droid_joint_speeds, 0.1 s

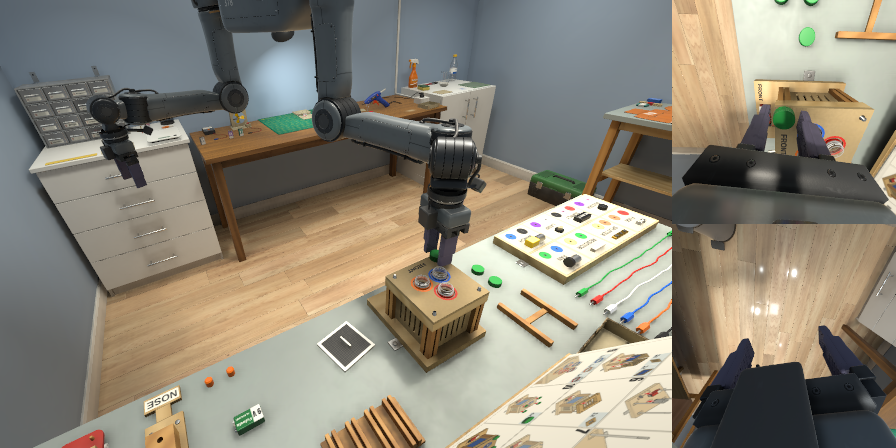R joints -5 -2 12 105 -5 -99 -8, 392 -314 173, 0 0 -100, 0 -100 0, 94. L joints 6 -4 91 96 -66 -96 -55, 138 573 138, 0 0 -100, 49 87 0, 39. Torso joints 653. Base. Camera 664 773 565, -62 -57 -54, -65 76 -5

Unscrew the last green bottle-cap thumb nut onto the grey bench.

[0.00, 0.00, 0.01, 0.00, 0.00, 0.00, 0.00, 0.00, -0.03, -0.04, -0.03, 0.04, 0.14, 0.03, -2.30, 0.58, 0.000, 0.000, 0.000, 0.00]
